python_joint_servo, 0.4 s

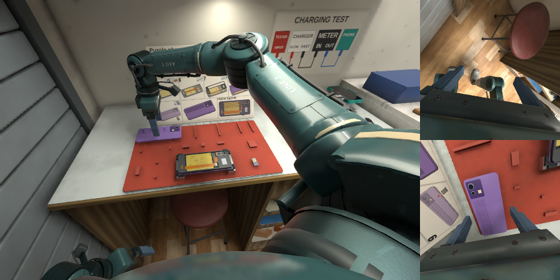R joints 101 21 -115 55 -68 80 -32, 606 -192 923, -2 1 -100, -88 47 2, 85. L joints 6 24 -41 113 -147 80 -130, 325 54 689, 10 -38 -92, 4 -92 38, 110. Torso joints 354. Base. Head -37 42. Camera 97 -50 1289, 60 -45 -67, -60 -80 0
right.servo_j([1.769, 0.368, -2.013, 0.957, -1.186, 1.396, -0.567])
right.gripper.move(0.085)
left.servo_j([0.101, 0.423, -0.724, 1.979, -2.566, 1.399, -2.265])
left.gripper.move(0.110)
torso.move(0.354)
base.move(0.000, 0.000, 0.000)
head.move(-0.639, 0.728)

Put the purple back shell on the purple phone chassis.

right.servo_j([1.754, 0.353, -2.011, 0.926, -1.188, 1.392, -0.581])
left.servo_j([0.101, 0.423, -0.724, 1.978, -2.565, 1.398, -2.266])
head.move(-0.638, 0.728)
